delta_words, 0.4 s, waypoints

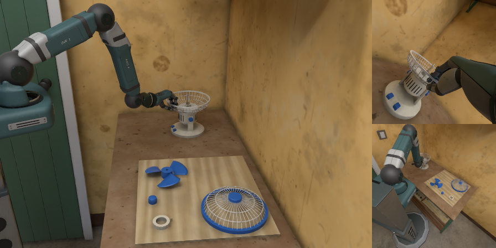R -60 620 1489, 46 80 40, 62 -60 50, 1, tips 15 37 124, 23 53 125, 7 54 125. Base. Camera 777, 0 43 90, 100 -1 0

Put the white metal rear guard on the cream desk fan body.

R open 5t500497500i500503500m500503500 B500500500
